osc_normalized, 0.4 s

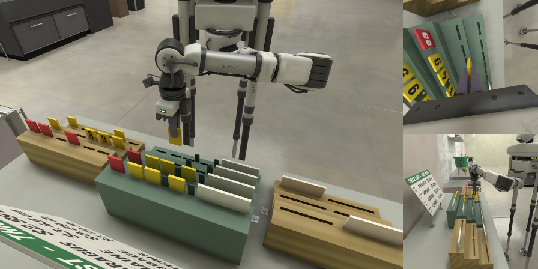R 580 -136 189, 0 -1 -100, -95 31 -1, 5. Base. Camera 1110 -39 623, -77 -3 -64, -5 100 1

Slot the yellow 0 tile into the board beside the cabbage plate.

[0.224, 0.363, -0.129, 0.007, 0.006, -0.002, 1.00, 0.000, 0.000, 0.000]
